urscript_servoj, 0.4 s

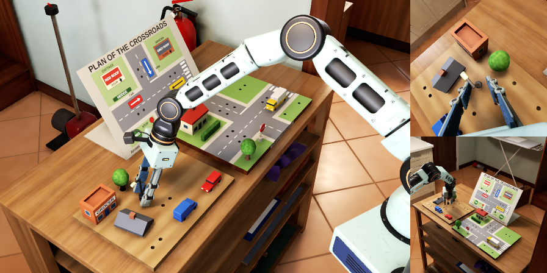R joints -12 61 35 80 -20 33 -43, 529 426 41, 2 38 -92, 100 -7 -1, 43. Torso joints 435. Camera -303 675 985, 66 -35 -66, -48 -88 -2
servoj([-0.2049, 1.0709, 0.6055, 1.3915, -0.3439, 0.5757, -0.7589])
rq_move(175)
set_torso([0.435])

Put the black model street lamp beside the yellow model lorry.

servoj([-0.2064, 1.0722, 0.6030, 1.3935, -0.3455, 0.5686, -0.7578])
rq_move(193)
